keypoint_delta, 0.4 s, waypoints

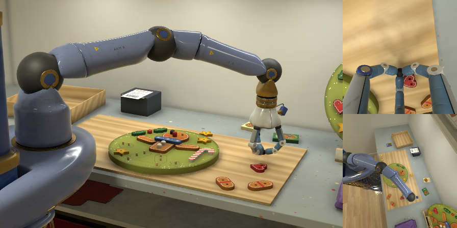R 282 613 1559, 0 100 0, 25 0 -97, 12, tips 0 -14 132, 12 7 132, -12 6 132. Base. Camera 650, 0 30 95, 100 -2 0

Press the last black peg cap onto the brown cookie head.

R456471526502501489498501512t500501499i498499498m503499498 B500500500
